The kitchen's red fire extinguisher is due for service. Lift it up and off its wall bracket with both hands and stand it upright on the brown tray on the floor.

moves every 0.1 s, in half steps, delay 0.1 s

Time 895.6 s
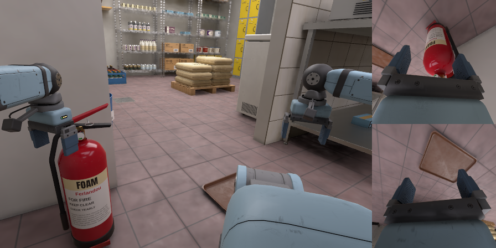C520 R590560393500600500406500535094e653517316 L414565373500600500406500534094e433508275

hold
R500504500 L500498500
R500510500e500510500 Le497508500
R500516500e500518500 L500500500e496514498
R500514500e500518500 L500502500e496514498
R500508500
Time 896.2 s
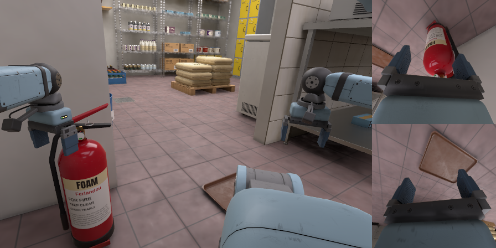C520 R590563393500600500406500535094e653519316 L414565373500600500406500534094e433509275

R500502500
hold
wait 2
R500502500 L500502500
R500506500e501506502 L500506500e500506500
R500506500
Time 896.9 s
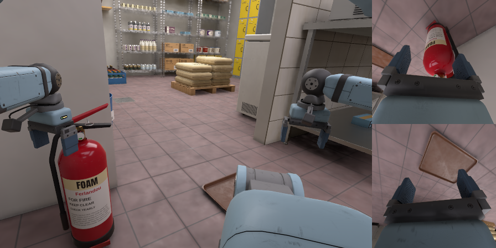C520 R590564393500600500406500535094e653520316 L414566373500600500406500534094e432510275

hold
hold
hold
hold
R503496508503496500464 L499496506502504499482
R507490519507492499500 L500488513503508498500
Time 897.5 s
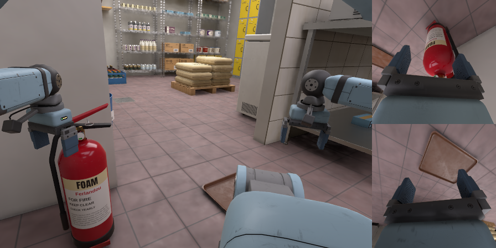C520 R590564393500600500406500534094e653521316 L414566373500600500406500535094e432511275

R512484531512486499500 L497474522505512496500
R515482539517482499500 L493458530508518494500
R514476545520478500500 L489438539511524491500
R511472547522472498500 L489422544511530491500
R504472545522470498500 L485416547511530491500
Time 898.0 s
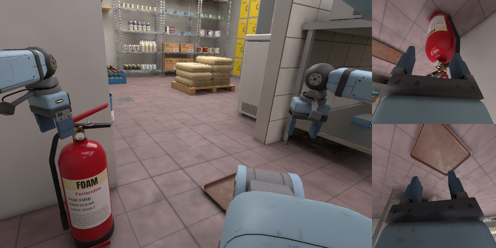C520 R593559403499599515402497518058e657517319 L412554381506600507414502550076e428508279

R501474540522470498500 L484418548511530489500
R496476534520470500500 L485430547511530489500
R489478529520470500500 L488444547513530490500
R482480522520470500500 L490470546513530490500
R478480517518470501500 L494494545513530490500
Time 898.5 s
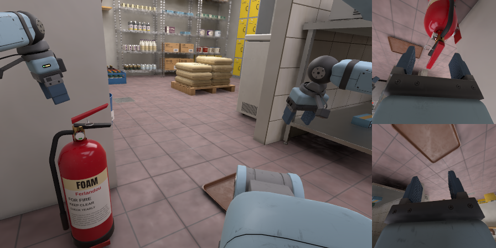C520 R592552413493594533401497488058e661513323 L409535394519597514432502573076e419501289

R476484511516472501500 L498520537511526491500
R476488506513476500500e509490508 L500534530509522493500
R481494502510482500500 L502536522505516494500
R488496501506488501500 L503526513503508498500
R493498501 L502514506502504499500
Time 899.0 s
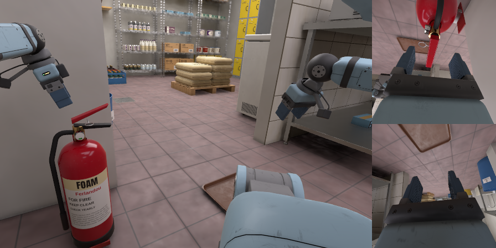C520 R586549415485589542406500466058e663511325 L408542403529594517449501586076e418501297

R497498500500498500500
L500500500
hold
hold
hold
R500506500 L500506500
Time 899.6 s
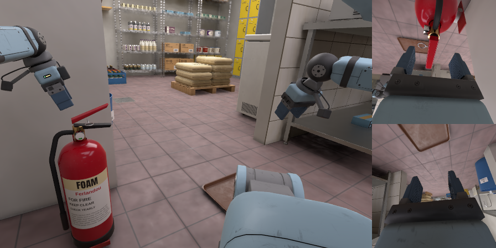C520 R585548415484589542407500464058e663510325 L409543403530594517450500587076e418502298

R500518500e500518500 L500518500e503522500
R500532500e500536500 L500532500e502538499
R500540500e501542502 L500540500e500544497
R500534500e501536502 L500534500e499536498
R500520500e500522500 L500520500e500522500
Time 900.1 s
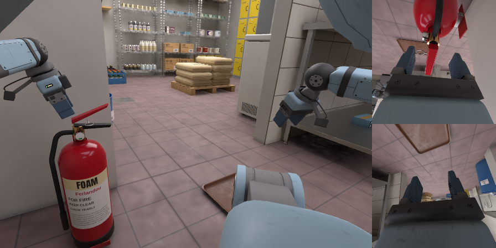C520 R585556415484589542407500464058e663517325 L409550403530594517450500587076e419508298

hold
hold
hold
hold
hold
L504512499
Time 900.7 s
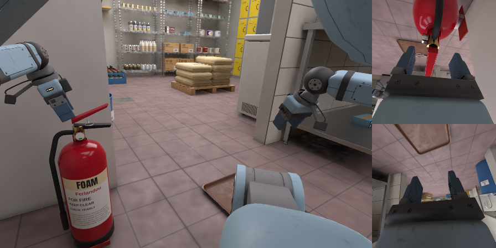C520 R585557415484589542407500464058e663519325 L408551403530594517450500587076e419511298

L509526498
L514544499501498502500
L518556501
L518554504
L513546507
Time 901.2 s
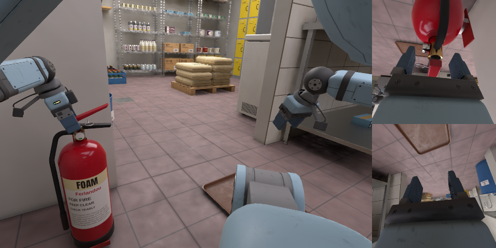C520 R585557415484589542407500464058e663519325 L412562403529594518449500586076e421514298

L511536507
L509524505
L504512502
hold
hold
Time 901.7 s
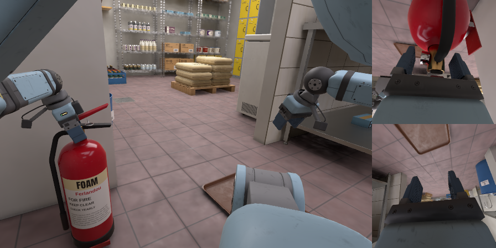C520 R585557415484589542407500464058e663519325 L414569405529594518449500586076e424517299

hold
L500500500500500500460
L500500500500500500460
L500500500500500500460
L500500500500500500460
L498500501500500500490
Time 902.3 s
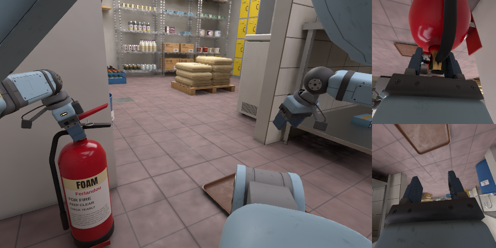C520 R585557415484589542407500464058e663519325 L414569404529594518449500586048e424517299

L498500501500500500490
L498500501500500500490
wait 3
L498496501
L498492501
L498482501
L498468501
L498454501
L500438503
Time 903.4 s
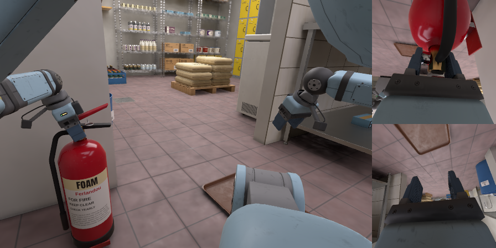C520 R585558415484589542407500464058e663519325 L414569404529594518449500586048e424517299

L499426506
L498418507
L491394502
L492412499
hold
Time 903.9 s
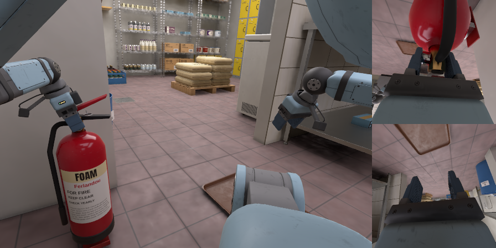C520 R585558415485590542407501464058e663519325 L414559404530594515449503586048e421514299

L497462500
hold
hold
hold
R498498497501498502500 L497454500506504498500
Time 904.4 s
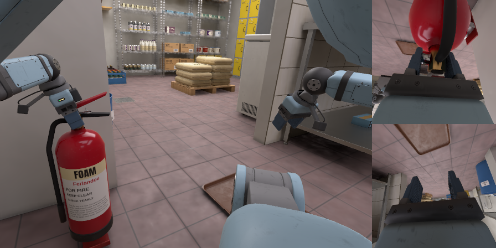C520 R585558415484590542407500464058e663519325 L414559404529594515449502586048e421513298

R494498495502496503500 L498456497508508501500
R488500491504494505500 L498456494508516504500
R484500489505490504500 L497456490507526502500
R477502487505488504500 L497456490503532500500
R471504485505486506500 L498456494503532500500
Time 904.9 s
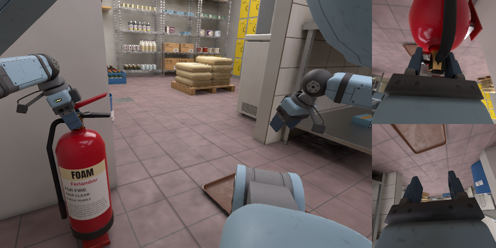C520 R581559414480588543409500458058e663520324 L415559403531594513465499594048e420512298

R465506481506482508500 L494456499504532499500
R461506479508480507500 L491458502507534502500
R460506478507478509500 L492466503508534504500
R458506479507478509500 L492480503507532502500
R458506479508478507500 L500502500504528502500
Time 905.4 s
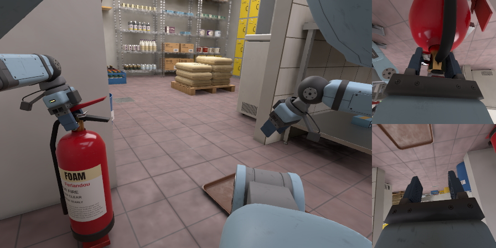C520 R571561409467584542418497442058e662522323 L414560403533594502498498600048e416507302

R457506477508478507500 L509516495501522502500
R460506478507480509500 L531506491503512508500
R460504478507480509500 L550484486504504512500
R458506479506478508500 L564482478507502515500
R458508479508478507500 L568484477507500515500
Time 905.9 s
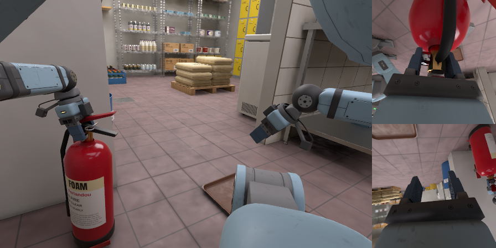C520 R559564403453579540432496427058e659524322 L423568401524597499513498599048e416508303

R458508479508480507500 L571486478507500515500
R457506477506480508500e491498507 L573488479507502515500e517520482
R458506479506478508500 L574492481505502514500e517522487
R460506481506478508500 L575520483505502514500e515516493
R458506479506478508500 L575522483504502512500
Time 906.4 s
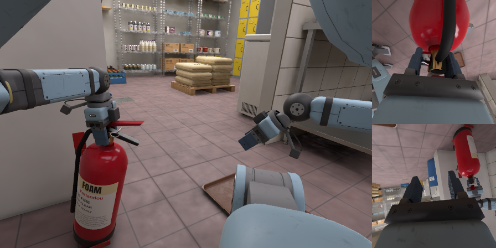C520 R547567397441573533448497414058e656524323 L442568396505600504513496599048e419511297

R457510477506480505500 L572524482506502511500
R457510477506480505500 L570528486504502512500
R458508479506478508500e488490517 L570530489503502510500
R458510479506478508500e487486520 L568532490503502510500
R458508479505480506500 L569534487503500510500
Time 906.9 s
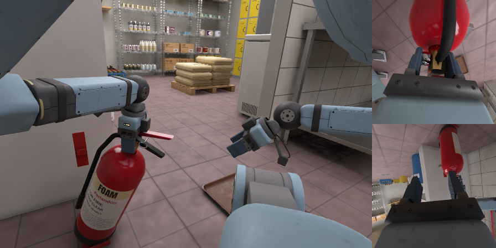C520 R536569391430567525467500406058e651523325 L461573393487599507514495599048e423515300

R464508480505482506500 L567536489503500510500
R469506483506484505500 L565538490503500510500e544542511
R475504487505486504500 L559538492503500510500
R479504489502488503500 L551536491503500508500
R485502491501492502500e492494509 L535526493502500503500
